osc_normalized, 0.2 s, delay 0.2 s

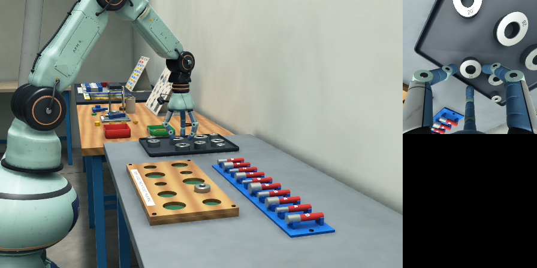R 416 190 49, 1 -1 -100, 98 18 1, 53, tips 0 -35 146, 30 17 146, -30 17 147. Base. Camera 53 -1337 380, 27 94 -20, 96 -27 0

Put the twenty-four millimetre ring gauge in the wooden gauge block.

[0.007, 0.000, -0.082, -0.002, -0.004, -0.067, 0.09, 0.000, 0.000, 0.000, 0.000, 0.000, 0.000, 0.000, 0.000, 0.000, 0.000, 0.000, 0.000]
